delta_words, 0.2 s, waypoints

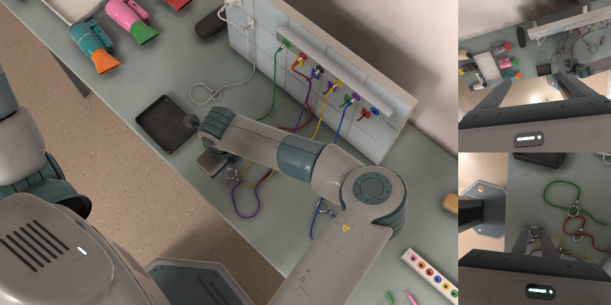R -86 1155 411, 0 100 0, 69 0 72, 28. L -186 629 699, 0 100 0, 63 0 -77, 128. Base. Camera 1185, -7 93 37, 100 7 0

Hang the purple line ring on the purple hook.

R right 12 up 81 away 1 tipaway 7 cw 17 tipleft 6 close 27 L near 1 tipaway 0 B500500500
